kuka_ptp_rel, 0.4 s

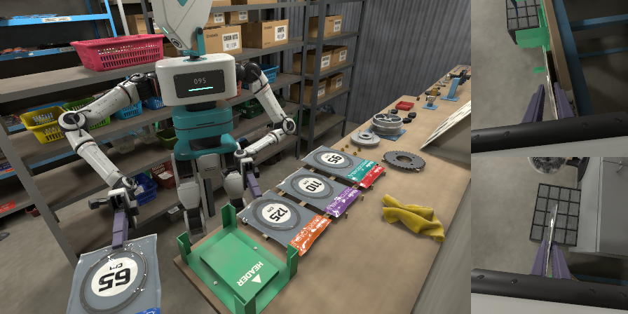R joints 75 52 -113 88 -47 -50 49, 703 -309 125, 100 7 1, 1 0 -100, 10. L joints 15 32 -67 107 118 63 5, 520 114 24, 100 -3 -8, -8 0 -100, 22. Torso joints 393. Base. Camera 1199 -107 610, -85 19 -50, 25 97 -7

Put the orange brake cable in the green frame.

R: GRIP(0.3)
L: PTP_REL {A1 0.18, A2 -0.20, A3 0.10, A4 -0.29, A5 0.11, A6 -0.15, A7 -0.02}
L: GRIP(0.3)
